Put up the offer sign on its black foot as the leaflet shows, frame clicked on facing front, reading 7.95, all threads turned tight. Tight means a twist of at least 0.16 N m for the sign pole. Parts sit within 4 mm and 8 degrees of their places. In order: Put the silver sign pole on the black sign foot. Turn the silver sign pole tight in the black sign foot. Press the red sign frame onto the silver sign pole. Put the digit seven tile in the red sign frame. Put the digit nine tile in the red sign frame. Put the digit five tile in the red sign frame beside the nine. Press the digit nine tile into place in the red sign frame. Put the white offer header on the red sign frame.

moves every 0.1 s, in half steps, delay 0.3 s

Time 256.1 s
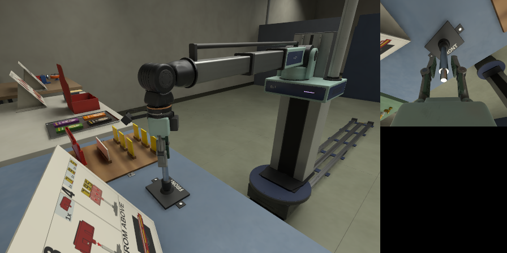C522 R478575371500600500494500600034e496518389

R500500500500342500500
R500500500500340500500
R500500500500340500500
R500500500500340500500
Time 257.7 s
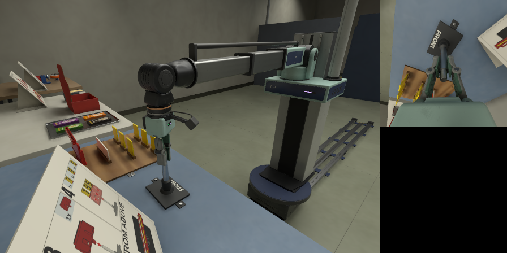C522 R479575371500600500466500406017e496518389

R500500500500646500500
R500500500500656500500
R500500500500658500500
R500500500500660500500
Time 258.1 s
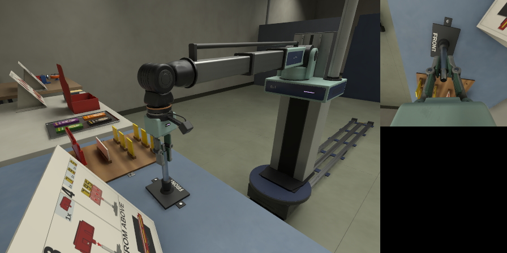C522 R478575371500600500430500428017e496518389

R500500500500660500500
R500500500500660500500
R500500500500658500500
R500500500500658500500
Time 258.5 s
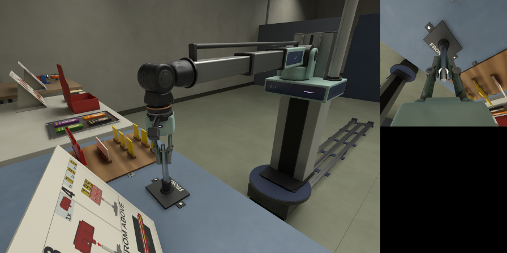C522 R478575371500600500400500509017e496518389

R500500500500660500500
R500500500500660500500
R500500500500660500500
R500500500500660500500
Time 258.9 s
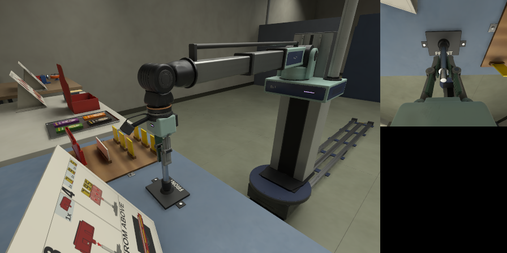C522 R478575371500600500444500583017e496518389

R500500500500660500500
R500500500500660500500
R500500500500660500500
R500500500500660500500
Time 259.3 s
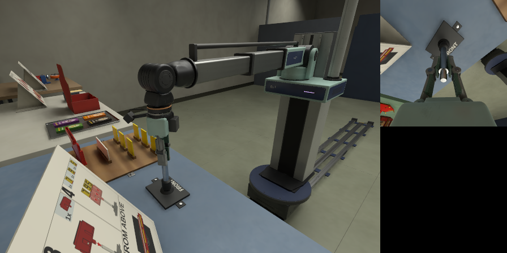C522 R478575371500600500531500595017e496518389

R500500500500660500500
R500500500500658500500
R500500500500658500500
R500500500500632500500
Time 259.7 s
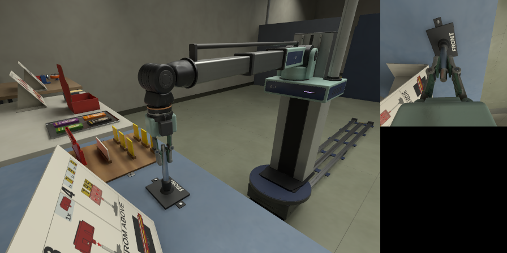C522 R478575371500600500594500535017e496518389

R500500500500586500500
hold
hold
hold
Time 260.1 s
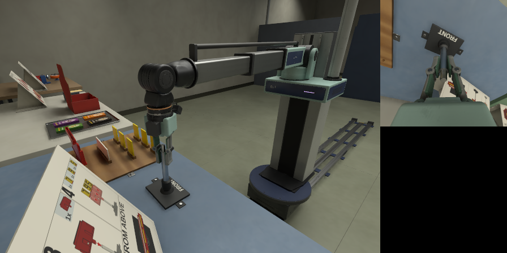C522 R478575371500600500592500461017e496518389

hold
R498500499500500500517
hold
hold
R500500500
